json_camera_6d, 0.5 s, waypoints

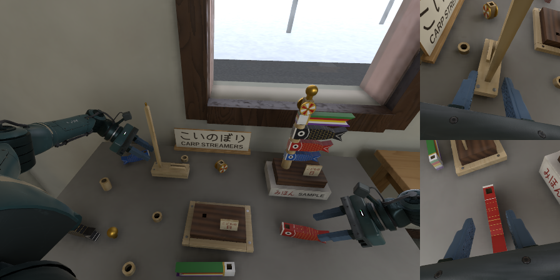R 303 237 535, -71 44 55, 20 -62 76, 48. L -227 48 726, 76 53 36, -8 63 -77, 38. Base. Camera 594, 0 -78 -63
{"right": {"position": [0.303, 0.237, 0.535], "rotation": [-0.670, -0.654, -0.351, 0.204, -0.617, 0.760], "gripper": 0.048}, "left": {"position": [-0.227, 0.048, 0.726], "rotation": [0.641, -0.558, -0.527, -0.080, 0.634, -0.769], "gripper": 0.038}, "base": [0.000, 0.000, 0.000]}

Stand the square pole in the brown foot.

{"right": {"position": [0.303, 0.237, 0.535], "rotation": [-0.670, -0.654, -0.351, 0.204, -0.617, 0.760], "gripper": 0.048}, "left": {"position": [-0.191, 0.064, 0.731], "rotation": [0.640, -0.554, -0.532, -0.089, 0.634, -0.768], "gripper": 0.038}, "base": [0.000, 0.000, 0.000]}
